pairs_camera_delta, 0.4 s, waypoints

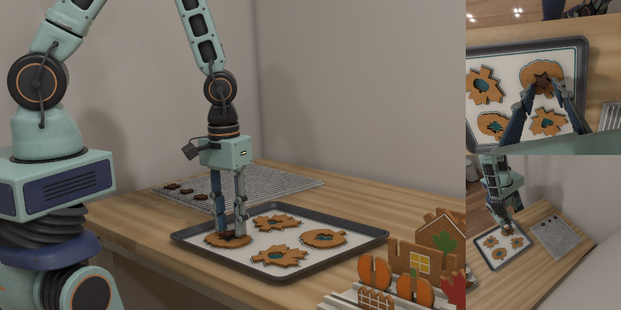R -5 139 1414, 7 97 23, -75 -10 65, 41. Base. Camera 1335, -7 -97 -23

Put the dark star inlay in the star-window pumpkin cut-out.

position x=+0 y=+5 z=+1 rotation rx=-0.2 ry=-0.1 rz=-0.1 grip=-1 | base forward=+0 left=+0 turn_left=+0.0
